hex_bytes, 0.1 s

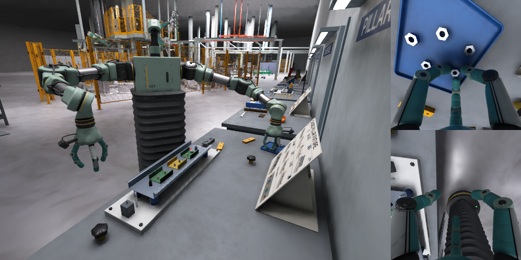R -384 356 632, 0 100 0, -62 0 79, 69, tips 0 -42 147, 37 21 147, -37 21 146. L 461 473 1030, -1 100 0, 26 0 -97, 22, tips 0 19 147, 16 -10 146, -16 -9 147. Base. Camera 492, 0 33 94, 100 -1 0

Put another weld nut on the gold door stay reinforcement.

80080080080080080083F800800800800800800800800800800800800800800800E4D8007BD7FE7C98177F7843817800800800800
